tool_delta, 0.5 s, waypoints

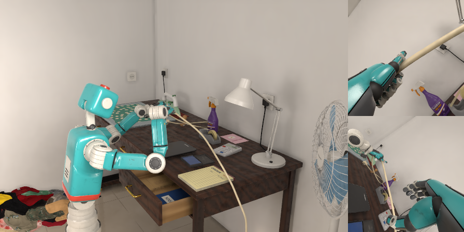R -28 424 1423, 19 79 58, 25 -61 75, 44, tips 10 4 82, 14 58 83, 3 58 83, -8 58 80, -18 59 72. L -28 478 1766, 82 50 28, -47 86 -19, 0, tips 44 -62 53, 15 -31 38, 4 -29 35, -8 -28 31, -18 -25 32. Camera 832, 0 28 96, 100 0 0

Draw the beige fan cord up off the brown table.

R500500500500500500501t500500500i500500500m500501500r500501500l500500500 L510519497473510496501t499499500i500498499m500497501r500498500l500499499
